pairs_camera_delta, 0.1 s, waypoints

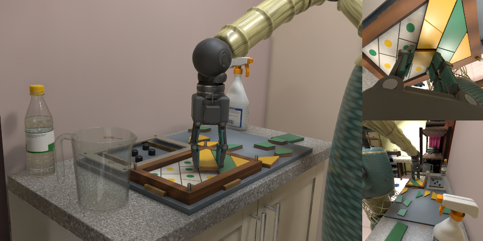R 63 86 863, -2 98 22, 100 1 5, 43. Camera 339, 3 -97 -23

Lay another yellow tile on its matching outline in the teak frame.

position x=+2 y=+1 z=+2 rotation rx=+0.0 ry=+0.1 rz=+0.0 grip=-10
